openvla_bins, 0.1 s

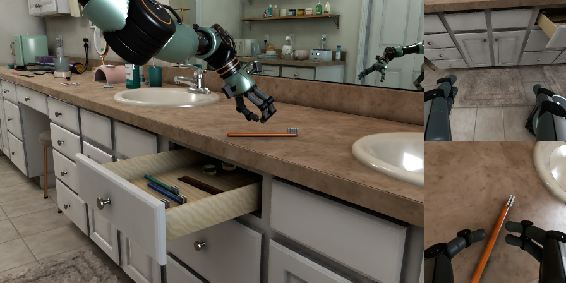R 130 -55 1043, 56 78 28, 46 -1 -89, 29, tips 0 -23 130, 12 23 131, -12 23 131. L -847 -43 1155, 60 49 63, 57 29 -77, 126, tips 0 75 145, 12 -74 147, -12 -74 147. Camera 407, 0 -97 -25

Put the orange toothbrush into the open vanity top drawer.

137 130 128 131 137 131 59 128 128 128 128 128 128 128 128 128 128 128 128 128 128 128 255 128 128 128 128 128 128 128 128 128
